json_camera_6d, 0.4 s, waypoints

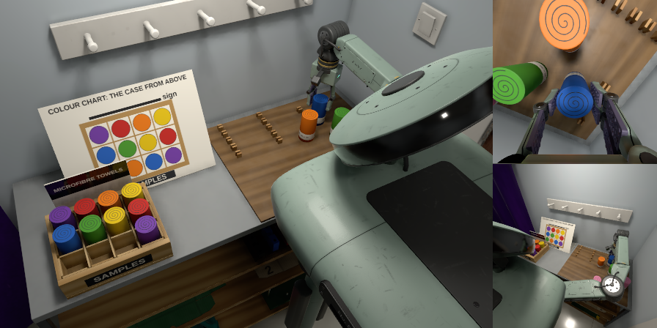R 248 -209 1338, -2 68 73, -82 -43 38, 52. Base. Camera 1709, 2 -68 -73
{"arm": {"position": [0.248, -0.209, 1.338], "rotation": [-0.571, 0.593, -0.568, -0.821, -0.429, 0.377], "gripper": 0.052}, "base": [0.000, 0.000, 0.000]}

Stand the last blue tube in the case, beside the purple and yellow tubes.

{"arm": {"position": [0.248, -0.212, 1.335], "rotation": [-0.571, 0.593, -0.568, -0.821, -0.430, 0.377], "gripper": 0.041}, "base": [0.000, 0.000, 0.000]}
